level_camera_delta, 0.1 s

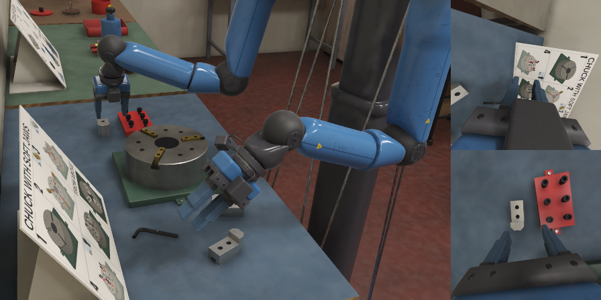R -299 596 1264, -13 94 31, 93 0 38, 64. L -27 516 673, -69 65 -33, -62 -76 -18, 30. Base. Camera 685, 3 49 87, 100 -6 0

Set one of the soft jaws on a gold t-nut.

R473513530500512500500 L500500500 B500500500
